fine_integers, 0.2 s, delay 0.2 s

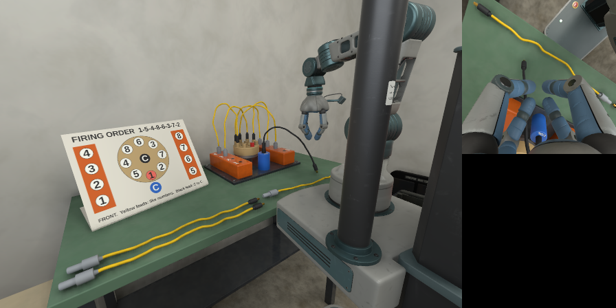R 379 -135 181, -3 -2 -100, 2 100 -2, 22, tips 0 -20 158, 20 0 158, 0 21 157, -21 0 157. Base. Camera -284 476 355, 90 -33 -27, -36 -93 -5
37941,-13460,18077,-328,-31148,303,2239,0,-2030,15760,2002,0,15799,0,2109,15736,-2120,0,15693,0,0,0

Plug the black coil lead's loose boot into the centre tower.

38202,-15015,16120,535,-31725,-621,2505,0,-2230,15760,2302,0,15799,0,2153,15725,-2220,0,15793,0,1,-1
